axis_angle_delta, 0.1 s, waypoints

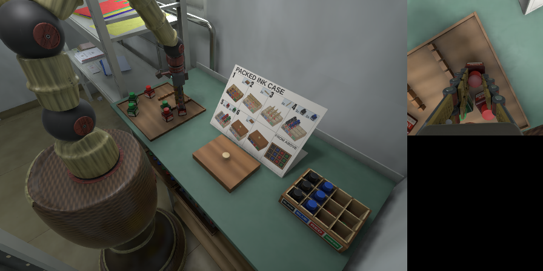R 413 296 79, 1 0 -100, -9 -100 0, 25. Base. Camera 231 -543 715, 23 66 -72, 94 -35 -2

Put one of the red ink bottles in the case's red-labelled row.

position: 0.1 0.0 1.1; rotation: -0.10 0.99 0.04 0.7; gripper: 1.5
base: 0.0 0.0 0.0
